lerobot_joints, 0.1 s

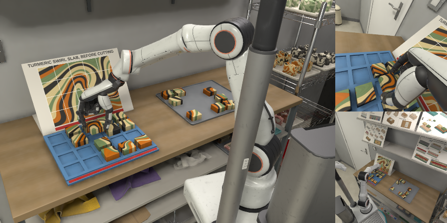R joints -36 17 103 30 42 -61, 480 454 76, -16 8 -98, 47 88 0, 43, tips 20 22 176, 22 111 178, 9 63 94, -14 59 84, -31 58 76. Torso joints 461. Base. Camera -507 507 724, 80 -29 -52, -32 -95 4
{"j1.pos": -36.3, "j2.pos": 16.6, "j3.pos": 103.0, "j4.pos": 29.8, "j5.pos": 42.0, "j6.pos": -61.3, "grip.pos": 32, "thumb_x.pos": 20.3, "thumb_y.pos": 22.3, "thumb_z.pos": 176.5, "index_x.pos": 21.6, "index_y.pos": 111.0, "index_z.pos": 178.2, "middle_x.pos": 8.8, "middle_y.pos": 62.6, "middle_z.pos": 94.4, "ring_x.pos": -13.7, "ring_y.pos": 59.0, "ring_z.pos": 84.2, "little_x.pos": -30.7, "little_y.pos": 57.8, "little_z.pos": 76.2, "t1.pos": 460.6, "forward.pos": 0.0, "left.pos": 0.0, "turn_left.pos": 0.0}

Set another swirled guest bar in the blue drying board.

{"j1.pos": -36.5, "j2.pos": 17.2, "j3.pos": 103.7, "j4.pos": 31.0, "j5.pos": 40.4, "j6.pos": -61.4, "grip.pos": 20, "thumb_x.pos": 20.4, "thumb_y.pos": 27.7, "thumb_z.pos": 175.9, "index_x.pos": 21.6, "index_y.pos": 104.8, "index_z.pos": 177.2, "middle_x.pos": 8.8, "middle_y.pos": 62.7, "middle_z.pos": 94.4, "ring_x.pos": -13.8, "ring_y.pos": 59.2, "ring_z.pos": 84.3, "little_x.pos": -30.3, "little_y.pos": 57.8, "little_z.pos": 76.1, "t1.pos": 460.6, "forward.pos": -0.1, "left.pos": 0.1, "turn_left.pos": 0.0}
